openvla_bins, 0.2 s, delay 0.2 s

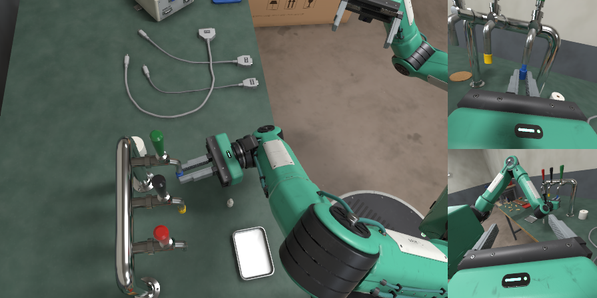R 312 -262 772, -40 86 -32, -91 -37 15, 110. L -90 54 744, -93 31 -20, -36 -85 37, 14. Camera 875, 6 -42 -91

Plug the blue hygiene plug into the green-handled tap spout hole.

128 128 128 128 128 128 255 128 126 122 128 128 128 1
